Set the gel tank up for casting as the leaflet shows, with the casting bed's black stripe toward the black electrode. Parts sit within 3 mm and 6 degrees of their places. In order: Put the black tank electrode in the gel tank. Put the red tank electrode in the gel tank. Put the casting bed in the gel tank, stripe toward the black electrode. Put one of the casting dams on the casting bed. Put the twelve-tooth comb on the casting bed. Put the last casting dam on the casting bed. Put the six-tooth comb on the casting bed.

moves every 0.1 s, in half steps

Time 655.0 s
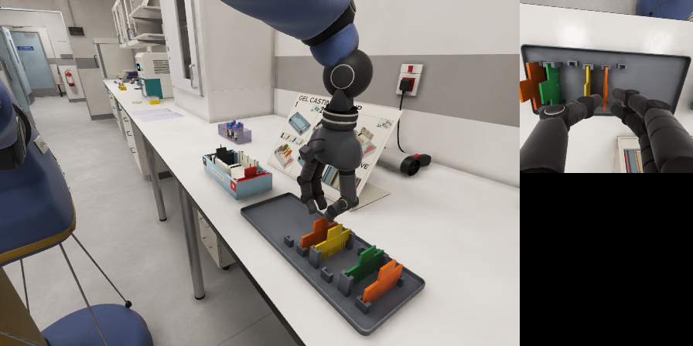C525 R532573363497600505447494585013t500482677i515517678m485517678e450461290

R494506500
R494516500t500501500i500499500m500499500
R496520500t500504499i500497499m500497499
R498518500t500504500i500496500m500496500
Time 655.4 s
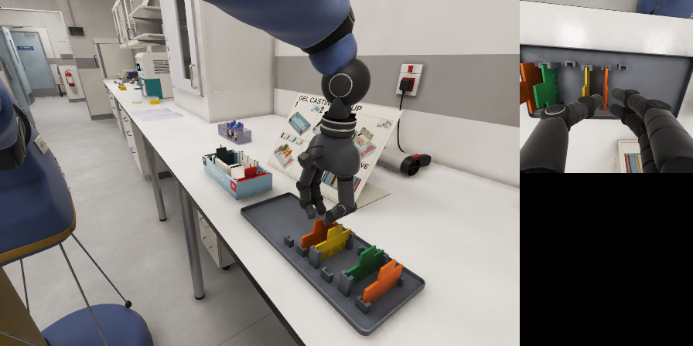C525 R532576363497600505447494585010t500484676i515516678m485516678e451463290

R496514500t500505500i500495500m500495500
R496512500t500504500i500495500m500495500
Rt500505500i500495500m500495500
Rt500501500i500498500m500495500
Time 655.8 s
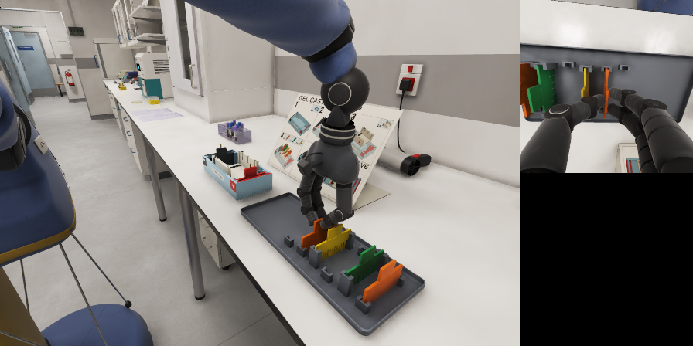C525 R532579363497600505447494585002t500487677i515512679m485512679e452465289

Rt500507497i500495498m500495498
Rt500514493i500490495m500490495
R496496500t500520490i500485493m500486493
R496480500
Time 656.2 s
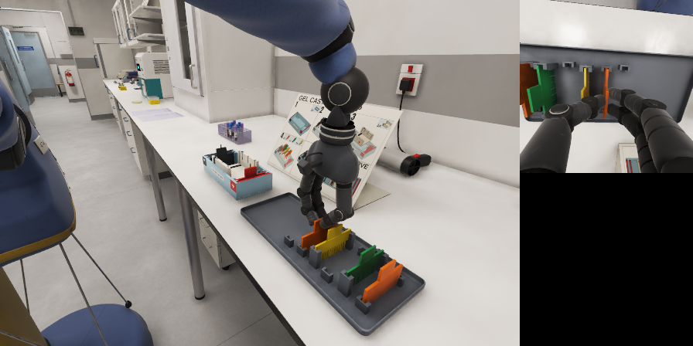C525 R532579363497600505447494585000t500489676i515511678m485510678e452465289

R498462502m500486494
R496444504
R493438508
R482442525e481448533
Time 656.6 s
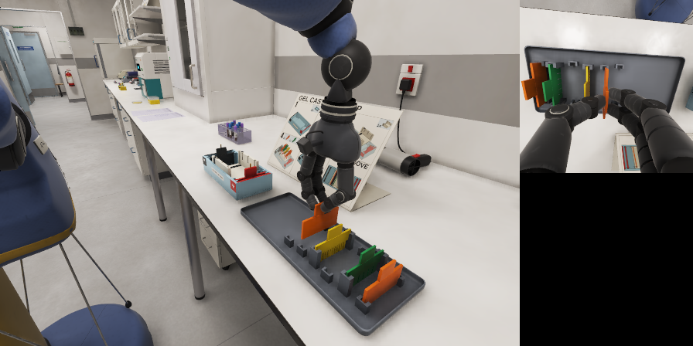C525 R531568364497600506447494585000t500489676i515511678m485510678e449460290

R468452548e483442541
R454462571500500502500e493460536
R445470584
R443478586
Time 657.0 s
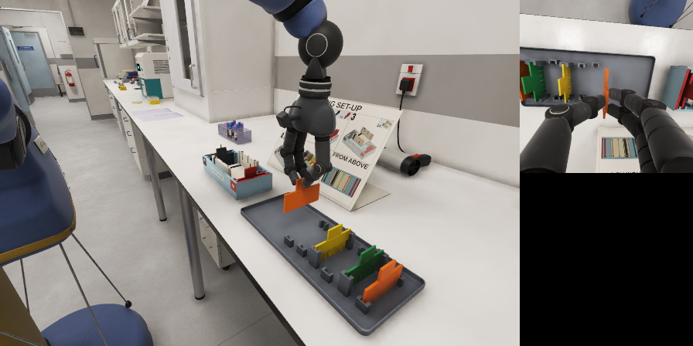C525 R522561379497600505447494585000t500489676i515511678m485510678e446450298

R441480588
R439480591
R439480591e520500528
R441480592e522500530
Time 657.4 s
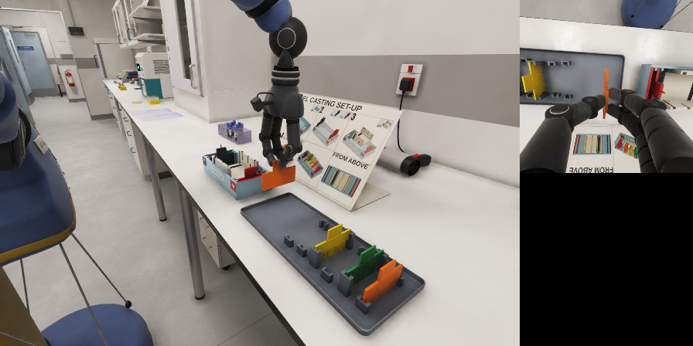C525 R509557398497600504447495585000t500489676i515511678m485510678e448446305

R443482592e519492538
R441480592e514484545
R441480590e512484547
R441480590
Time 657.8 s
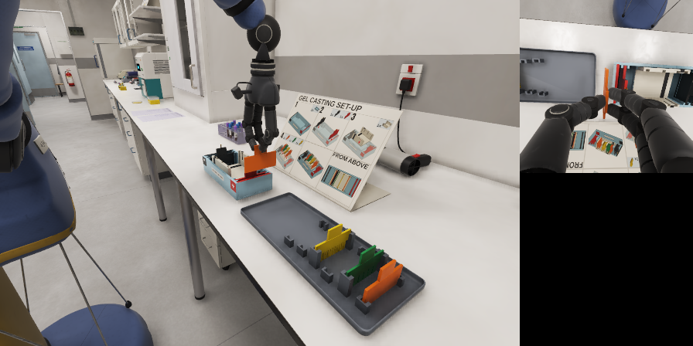C525 R497554418497600504447495585000t500489676i515511678m485510678e450442316

R441480592502498502500e514490551
R441480592e522498552
R441480592502500502500e534512549
R441480592e536516549
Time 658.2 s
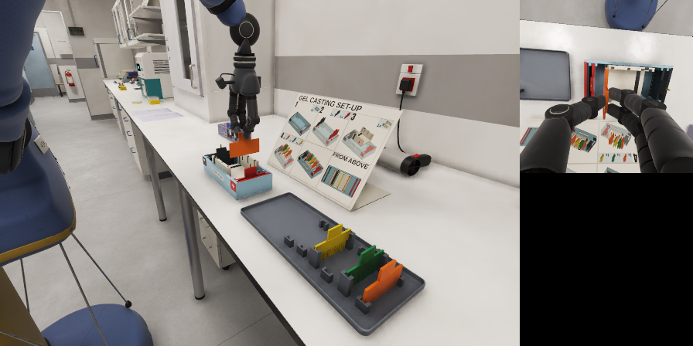C525 R485550437496600504447495584000t500489676i515511678m485510678e454439328

R441482590e538520553
R441486590e537518559
R441494588e529508564
R450514574e530514558
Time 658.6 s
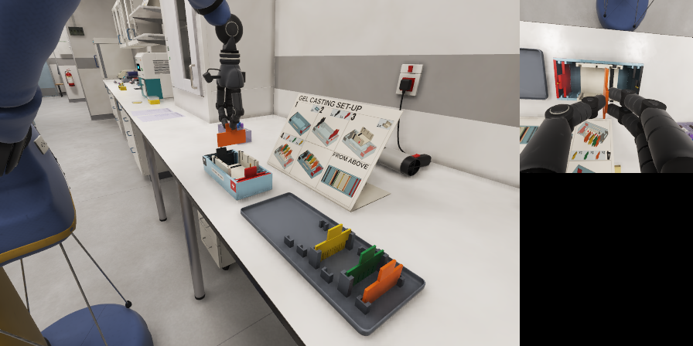C525 R473549456496600504447494584000t500489676i515511678m485510678e460440342

R462530555e543538541
R480536528e542544521
R491530509
R496518502
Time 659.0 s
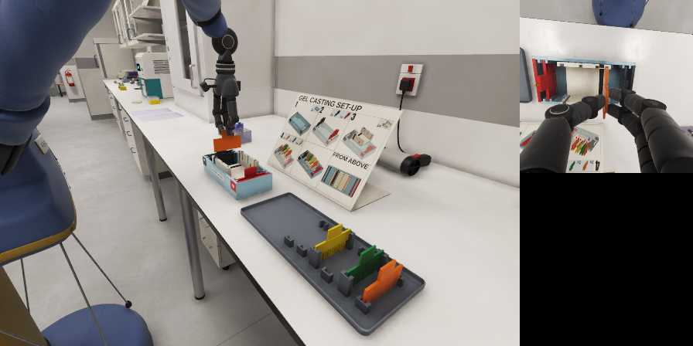C525 R470556461496600505447494584000t500489676i515511678m485510678e466446349

R496508502
R496502502
hold
R498500500
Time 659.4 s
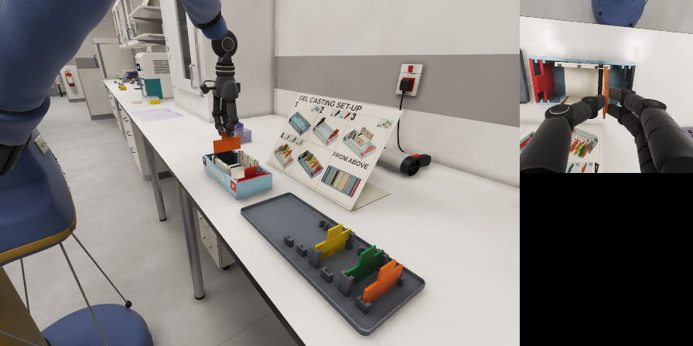C525 R470557462496600505447494584000t500489676i515511678m485510678e467447349

hold
hold
hold
R496498500
R494504500502500498500
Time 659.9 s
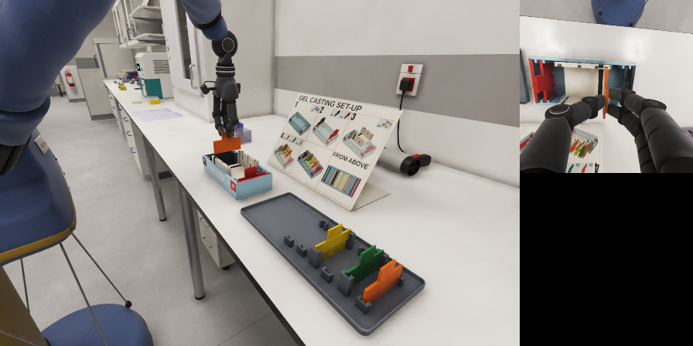C525 R470558462496600505447493584000t500489676i515511678m485510678e467447349

R492508499504500498500
R494508500
R496508500
R496508500
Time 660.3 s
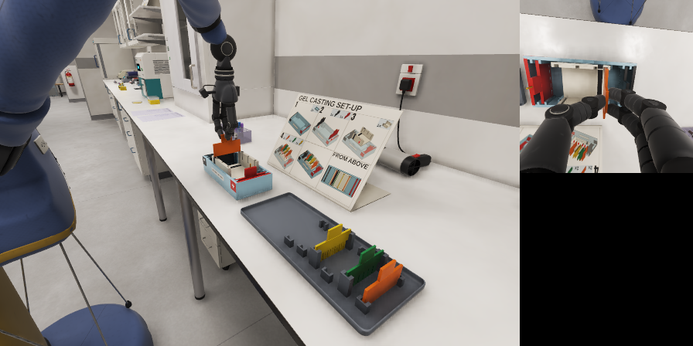C525 R469560461496600507447492584000t500489676i515511678m485510678e468448348

R496508502
R498508500
R498508500
R496508500
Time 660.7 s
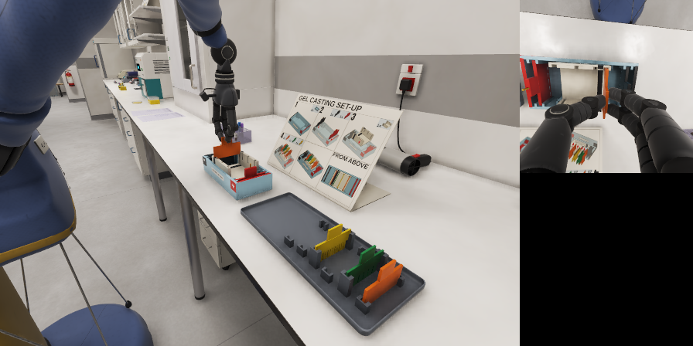C525 R469563461496600507447492584000t500489676i515511678m485510678e469449348

R496508502
R496508502
R496508500
R496508500
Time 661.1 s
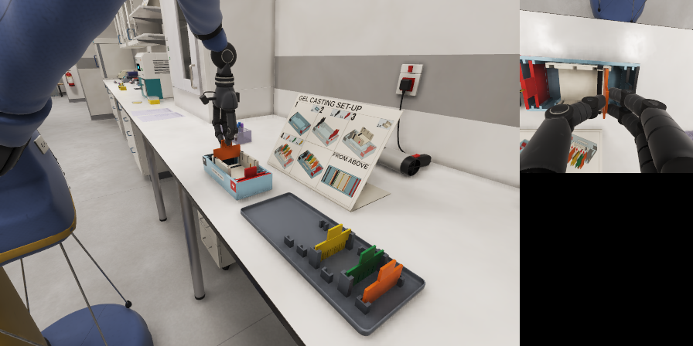C525 R469565461496600507447492584000t500489676i515511678m485510678e470450349

R498508500
R498508500
R496508500
R496508502
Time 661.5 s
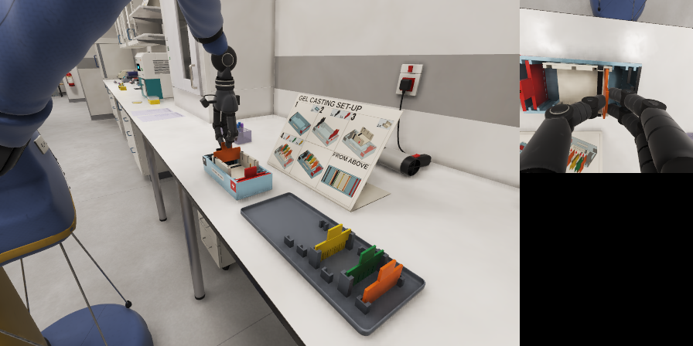C525 R469567461496600507447492584000t500489676i515511678m485510678e470451349

R496508502
R496508500
R496508500e510514499
R498508500e510516501
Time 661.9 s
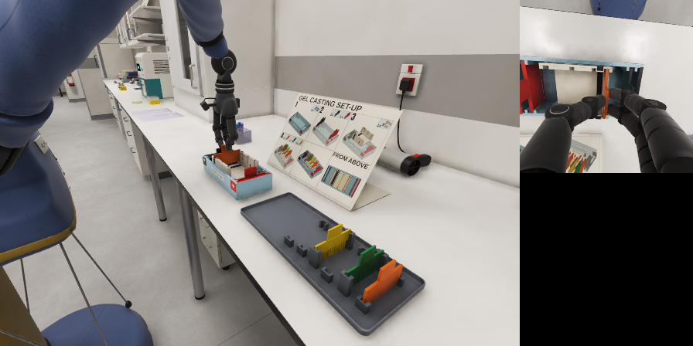C525 R469570461496600507447492584000t500489676i515511678m485510678e471452350

R498508500
R496508500
R496508502
R498508502
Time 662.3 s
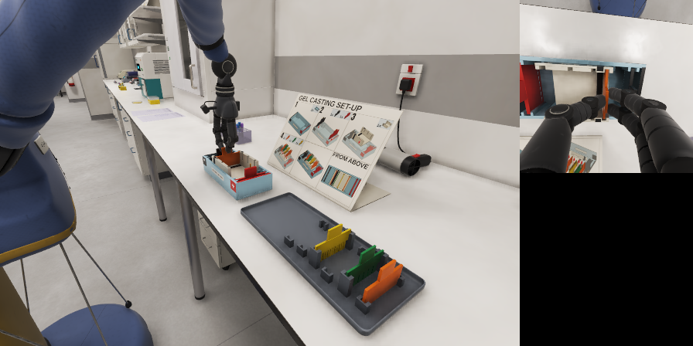C525 R469572462496600507447492584000t500489676i515511678m485510678e472454350

R498506500m500485493
hold
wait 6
R496496502t500516493i500487495m500487494
Rt500507497i500494498m500494498
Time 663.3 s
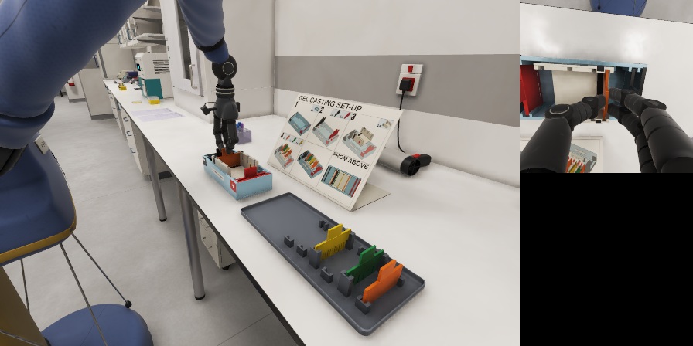C525 R469573462496600507447492584000t500489676i515511678m485510678e473454350

R498496500t500499500i500501500m500501500
R498496500t500498500i500502500m500502500
Rt500497500i500503500m500503500
Rt500497500i500504500m500504500
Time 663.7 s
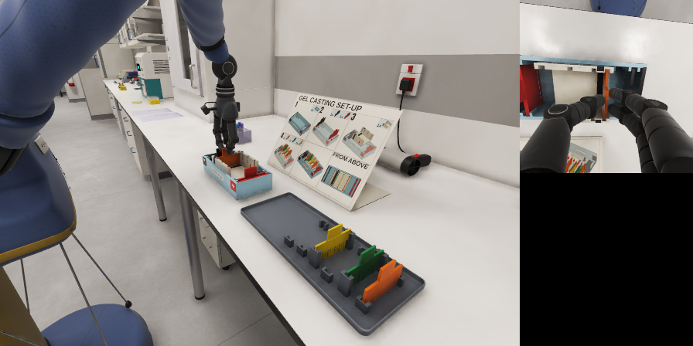C525 R469572462496600507447492584004t500486677i515513678m485513678e473454350

Rt500496500i500504500m500504500
hold
R496490500i500502500m500502500
R498474498t500499500
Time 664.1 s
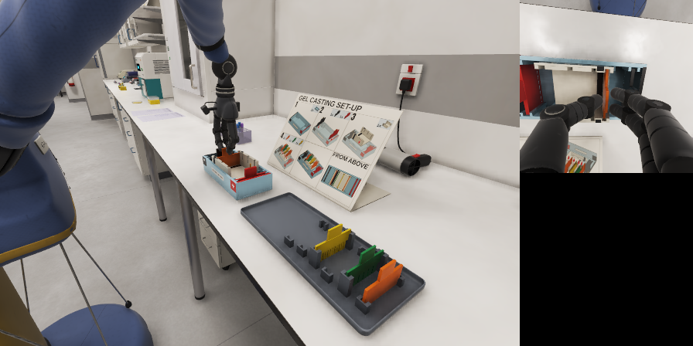C525 R469572462496600507447492584012t500482677i515517678m485516678e472454350

R505458488
R516448471
R528452450
R544470427e492512427
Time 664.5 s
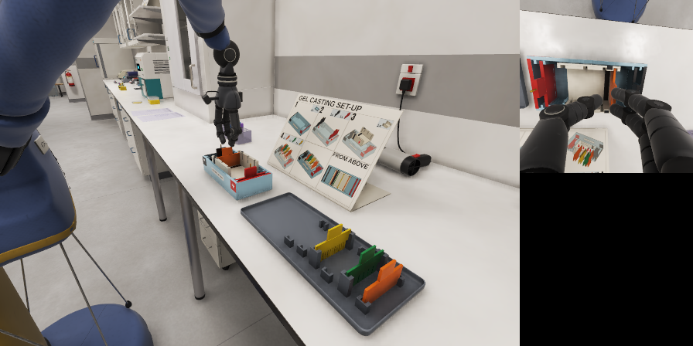C525 R473563455496600507447492584013t500482677i515517678m485517678e469451342

R553488414e496526421
R558502406498500500500e496532419
R558506406e496534423
R555506408e485520431
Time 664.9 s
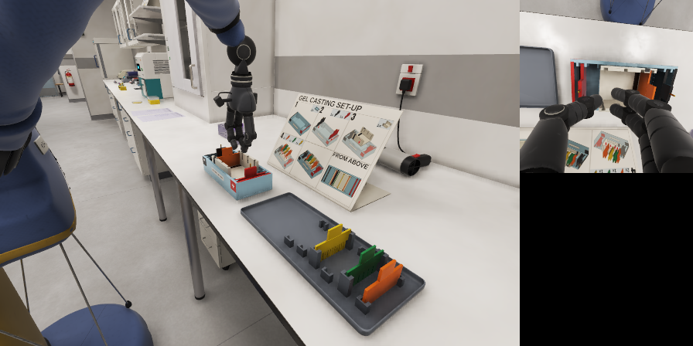C525 R485562436496600507446491584013t500482677i515517678m485517678e467457323

R555506410496500498500e475504438
R555506408e468496445
R556506406e468492449
R558506406e474502448
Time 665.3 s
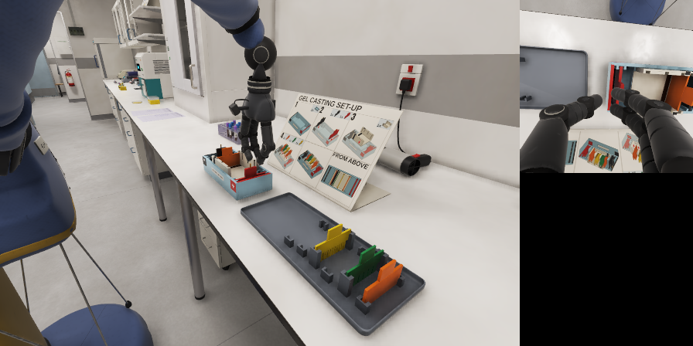C525 R498564416496600507446492584013t500482677i515517678m485517678e461457310

R557508408e469494457
R558508406e471496462
R558504404
R555506408496500498500e483506467
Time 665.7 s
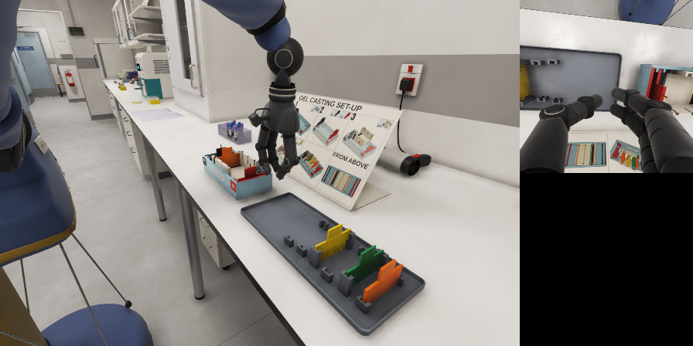C525 R510566397496600507446492584013t500482677i515517678m485517678e455458300

R558508406e475488482
R558506406e479492482
R558504406
R558506406
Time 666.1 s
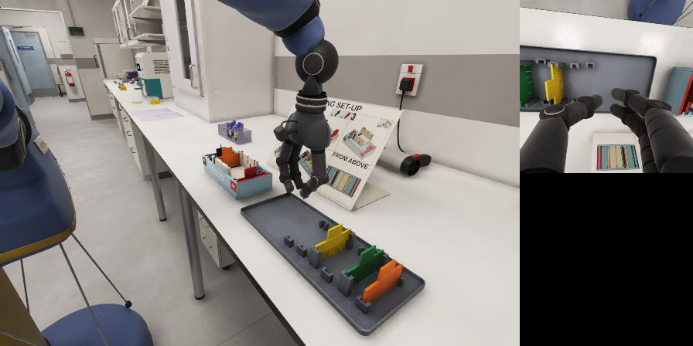C525 R523568377496600506446492584013t500482677i515517678m485517678e450458294

R555506410
R549506418
R539506433
R528504452
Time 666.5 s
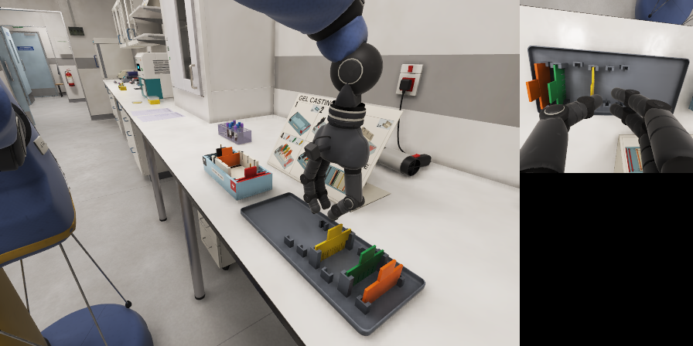C525 R534571359496600506446492584013t500482677i515517678m485517678e449461290

R516502471
R507502485
R502500494
R500500498498500498500
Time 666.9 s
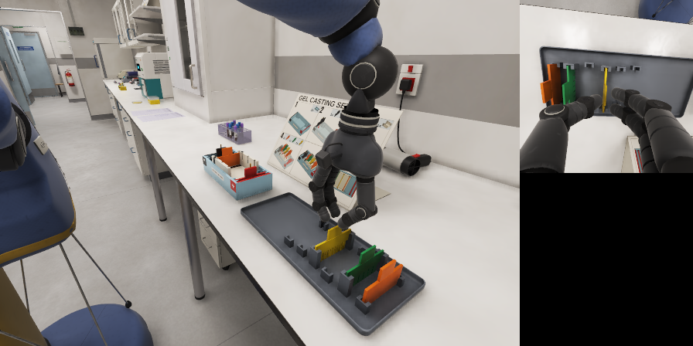C525 R537572355496600506446493584013t500482677i515517678m485517678e450461290

hold
hold
hold
R496506502
